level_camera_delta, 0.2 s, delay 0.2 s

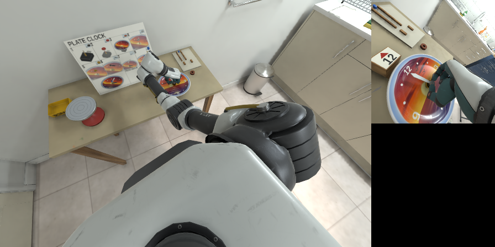R -71 602 561, 1 100 0, 91 0 42, 4, tips 17 33 107, 18 58 108, 7 45 64, -10 42 57, -21 41 52. Base. Head -35 65. Camera 1505, 0 91 42, 100 0 0

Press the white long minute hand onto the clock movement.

R500503499500500500496t501510495i502489494m500500499r500500499l500501499 B500500500 E501500
